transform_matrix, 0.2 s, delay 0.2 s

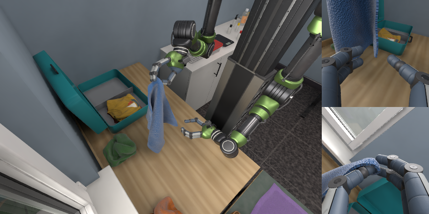R 517 -74 525, 96 16 -23, 28 -52 81, 0, tips 0 -5 141, 12 9 145, -12 6 144. L 385 19 208, 50 -84 -20, -86 -51 0, 41, tips 0 30 146, 12 -29 147, -12 -29 147. Base. Camera 803 308 942, -41 -49 -77, -79 61 3
right matrix: -0.010 0.277 0.961 0.517 0.838 -0.523 0.159 -0.074 0.546 0.806 -0.227 0.525; gripper: 0.000; thumb: 0.000 -0.005 0.141; index: 0.012 0.009 0.145; middle: -0.012 0.006 0.144
left matrix: 0.103 -0.859 0.501 0.385 -0.169 -0.512 -0.842 0.019 0.980 0.002 -0.198 0.208; gripper: 0.041; thumb: 0.000 0.030 0.146; index: 0.012 -0.029 0.147; middle: -0.012 -0.029 0.147
base: 0.000 0.000 0.000

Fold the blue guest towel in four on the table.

right matrix: -0.010 0.276 0.961 0.517 0.837 -0.523 0.159 -0.074 0.547 0.806 -0.226 0.525; thumb: 0.000 0.017 0.127; index: 0.012 -0.011 0.134; middle: -0.012 -0.012 0.134
left matrix: 0.103 -0.860 0.500 0.392 -0.168 -0.511 -0.843 0.005 0.980 0.003 -0.197 0.204; gripper: 0.040; thumb: 0.000 0.029 0.146; index: 0.012 -0.028 0.147; middle: -0.012 -0.028 0.147
